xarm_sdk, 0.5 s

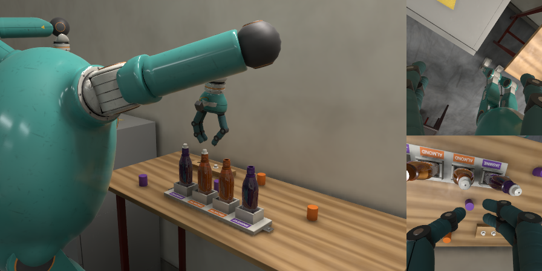R 388 -214 197, -1 14 -99, -22 97 14, 23, tips 0 -20 146, 12 19 146, -12 20 147. L 258 429 296, -1 0 -100, 49 -87 -1, 126, tips 0 75 145, 12 -74 147, -12 -74 147. Base. Camera -402 -961 501, 69 67 -26, 70 -72 0
right.set_servo_cartesian([388.0, -214.3, 197.5, 171.9, 1.4, -167.6])
right.set_gripper_position(154)
right.move_thumb(0.0, -20.5, 145.5)
right.move_index(11.5, 19.4, 146.4)
right.move_middle(-11.5, 19.6, 146.8)
left.set_servo_cartesian([257.8, 429.4, 296.2, -179.7, 0.3, 29.6])
left.set_gripper_position(850)
left.move_thumb(0.0, 75.1, 145.4)
left.move_index(11.5, -74.0, 146.6)
left.move_middle(-11.5, -74.0, 146.6)
base.move(0.0, 0.0, 0.0)

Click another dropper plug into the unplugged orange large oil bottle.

right.set_servo_cartesian([479.5, -146.9, 142.0, 179.3, 0.2, -164.0])
right.move_thumb(0.0, -20.6, 145.4)
right.move_index(11.5, 19.2, 146.3)
right.move_middle(-11.5, 20.3, 146.9)
left.set_servo_cartesian([258.3, 429.5, 295.5, -179.7, 0.4, 29.6])
base.move(0.0, -0.1, 0.0)
